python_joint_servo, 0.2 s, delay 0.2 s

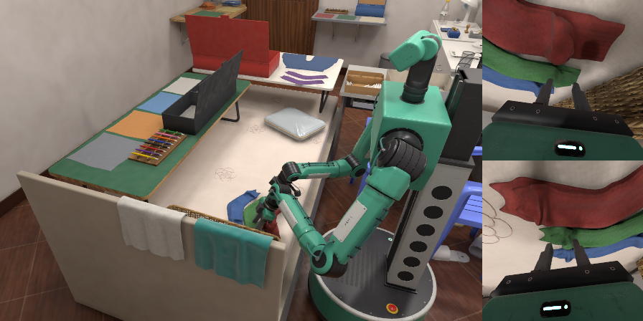R joints 12 3 -40 97 -11 -85 50, 542 -34 43, 47 -7 -88, 17 99 1, 40. L joints 23 29 -54 103 8 -86 76, 549 175 43, 44 17 -88, -39 92 -1, 40. Torso joints 488. Base. Camera 264 1228 1150, 26 -78 -57, -95 -32 0
right.servo_j([0.214, 0.058, -0.704, 1.687, -0.187, -1.484, 0.873])
right.gripper.move(0.040)
left.servo_j([0.407, 0.497, -0.939, 1.790, 0.141, -1.495, 1.330])
left.gripper.move(0.040)
torso.move(0.488)
base.move(0.000, 0.000, 0.000)

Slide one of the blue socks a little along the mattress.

right.servo_j([0.259, 0.003, -0.628, 1.685, -0.144, -1.622, 0.887])
left.servo_j([0.455, 0.489, -0.905, 1.816, 0.222, -1.582, 1.296])
